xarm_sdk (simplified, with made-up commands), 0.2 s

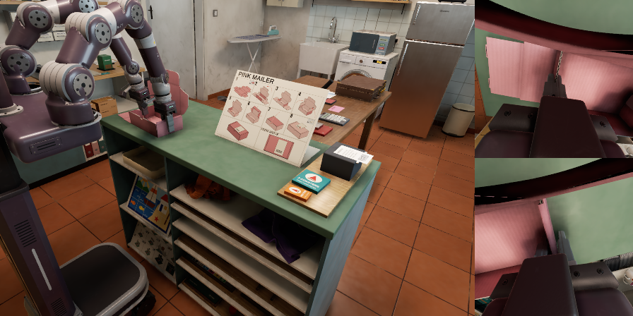R 459 -96 28, 6 -9 -99, -7 -99 9, 20. L 485 113 39, 18 -1 -98, -2 -100 0, 2. Base. Camera -267 -1028 551, 69 52 -50, 62 -78 4
right.set_servo_cartesian([458.9, -95.8, 28.1, 175.0, -3.5, -3.7])
right.set_gripper_position(177)
left.set_servo_cartesian([484.6, 112.8, 39.4, 179.8, -10.3, -0.9])
left.set_gripper_position(18)
base.move(0.0, 0.0, 0.0)

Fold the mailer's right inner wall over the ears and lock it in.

right.set_servo_cartesian([444.1, -95.4, 31.3, 175.0, -9.5, -3.7])
right.set_gripper_position(170)
left.set_servo_cartesian([484.0, 114.1, 27.8, 179.9, -9.4, -0.5])
left.set_gripper_position(0)
